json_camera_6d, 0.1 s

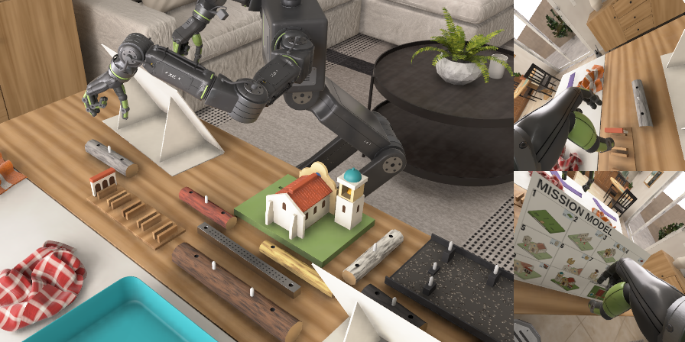R -215 -341 1904, -1 82 57, -90 25 -37, 22, tips 15 21 124, 15 73 125, 6 43 74, -10 40 66, -21 39 60. L -386 -154 1597, 0 82 57, 96 17 -24, 69, tips 15 -5 124, 23 -89 125, 6 -89 125, -10 -40 66, -22 -39 60. Base. Camera 1789, 0 -82 -57
{"right": {"position": [-0.215, -0.341, 1.904], "rotation": [0.444, 0.514, -0.734, -0.896, 0.247, -0.368], "gripper": 0.022, "thumb": [0.015, 0.021, 0.124], "index": [0.015, 0.073, 0.125], "middle": [0.006, 0.043, 0.074], "ring": [-0.010, 0.040, 0.066], "little": [-0.021, 0.039, 0.060]}, "left": {"position": [-0.386, -0.154, 1.597], "rotation": [0.293, -0.547, 0.784, 0.956, 0.168, -0.240], "gripper": 0.069, "thumb": [0.015, -0.005, 0.124], "index": [0.023, -0.089, 0.125], "middle": [0.006, -0.089, 0.125], "ring": [-0.010, -0.040, 0.066], "little": [-0.022, -0.039, 0.060]}, "base": [0.000, 0.000, 0.000]}

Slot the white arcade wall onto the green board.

{"right": {"position": [-0.215, -0.341, 1.904], "rotation": [0.444, 0.515, -0.733, -0.896, 0.246, -0.370], "gripper": 0.022, "thumb": [0.015, 0.020, 0.124], "index": [0.015, 0.073, 0.125], "middle": [0.006, 0.043, 0.074], "ring": [-0.010, 0.040, 0.066], "little": [-0.021, 0.039, 0.060]}, "left": {"position": [-0.386, -0.150, 1.598], "rotation": [0.310, -0.544, 0.779, 0.951, 0.178, -0.254], "gripper": 0.066, "thumb": [0.015, -0.008, 0.124], "index": [0.023, -0.086, 0.125], "middle": [0.006, -0.086, 0.125], "ring": [-0.010, -0.040, 0.066], "little": [-0.021, -0.039, 0.060]}, "base": [0.000, 0.000, 0.000]}
